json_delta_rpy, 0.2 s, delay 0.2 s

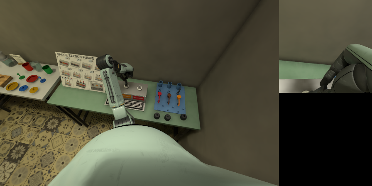R 660 11 221, 0 0 -100, 59 -80 0, 0, tips 19 42 149, 22 67 150, 8 54 76, -13 51 68. Base. Head -8 56. Camera 101 -9 845, 55 -8 -83, -14 -99 0

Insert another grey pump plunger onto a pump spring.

{}
